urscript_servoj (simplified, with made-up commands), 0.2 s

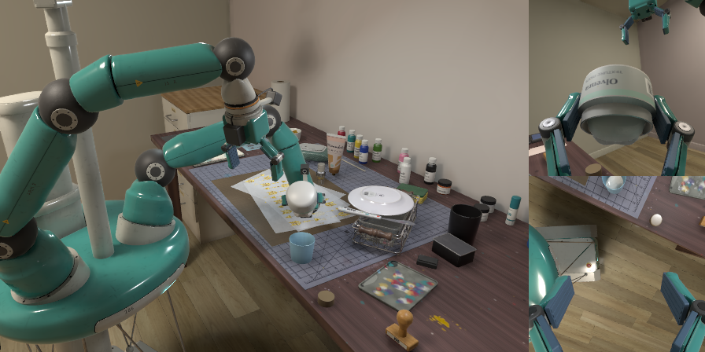R joints -42 42 54 -4 88 -47, 458 121 1111, 0 25 -97, 100 0 0, 95. L joints 49 51 96 72 114 16, 450 329 957, 35 -79 50, -88 -46 -12, 74. Torso joints 478. Camera 910 -496 1443, -52 75 -41, 82 57 -1
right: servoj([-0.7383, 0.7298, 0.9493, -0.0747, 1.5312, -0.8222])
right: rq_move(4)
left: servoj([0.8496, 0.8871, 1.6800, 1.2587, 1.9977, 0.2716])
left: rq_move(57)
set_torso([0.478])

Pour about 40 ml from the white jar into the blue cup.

left: servoj([0.8503, 0.8856, 1.6947, 1.2829, 1.9913, 0.3162])
left: rq_move(83)
